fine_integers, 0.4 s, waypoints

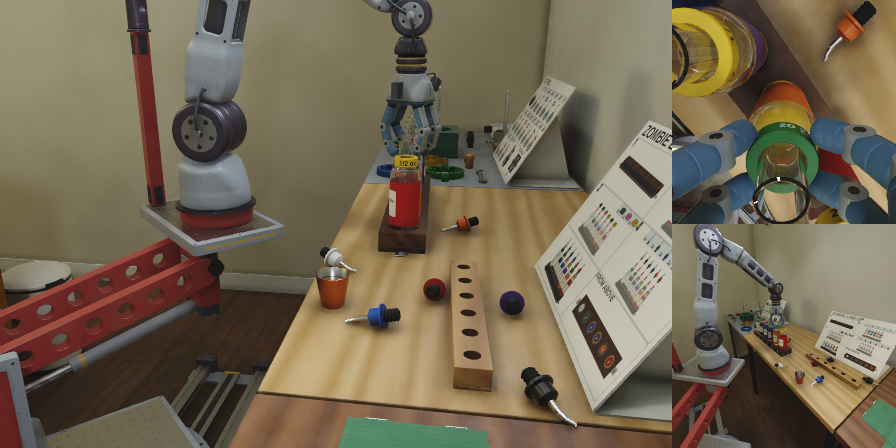R 598 -304 178, 1 0 -100, 18 -98 0, 31, tips 19 -23 146, 18 24 146, -18 24 147, -18 -24 147. Base. Camera -188 -1155 400, 55 77 -31, 81 -58 -1
59784,-30428,17762,31251,2867,98,3099,1854,-2343,14637,1842,2357,14618,-1842,2366,14654,-1842,-2366,14672,0,0,0

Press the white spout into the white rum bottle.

56785,-29632,23062,31405,385,112,3742,1854,-2679,14639,1842,2685,14618,-1842,2689,14655,-1842,-2691,14672,2,5,0
